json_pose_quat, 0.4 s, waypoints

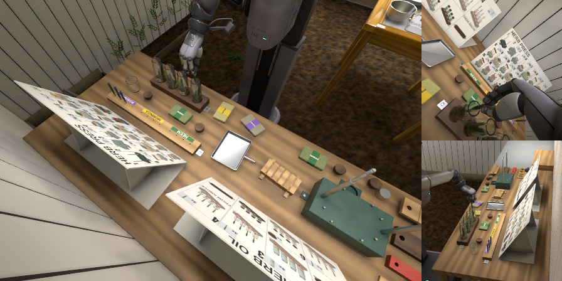R 459 -74 174, 0 0 -100, 100 0 0, 2, tips 12 31 105, 20 46 105, 5 46 106, -8 35 51. Base. Camera 863 277 652, -40 -28 -87, -58 82 0
{"arm": {"position": [0.459, -0.074, 0.174], "rotation": [0.001, -0.708, -0.706, 0.000], "gripper": 0.002, "thumb": [0.012, 0.031, 0.105], "index": [0.020, 0.046, 0.105], "middle": [0.005, 0.046, 0.106], "ring": [-0.008, 0.035, 0.051]}, "base": [0.000, 0.000, 0.000]}

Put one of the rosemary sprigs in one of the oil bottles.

{"arm": {"position": [0.459, -0.076, 0.141], "rotation": [0.001, -0.707, -0.707, -0.001], "gripper": 0.000, "thumb": [0.011, 0.036, 0.104], "index": [0.020, 0.045, 0.105], "middle": [0.006, 0.042, 0.104], "ring": [-0.008, 0.035, 0.052]}}
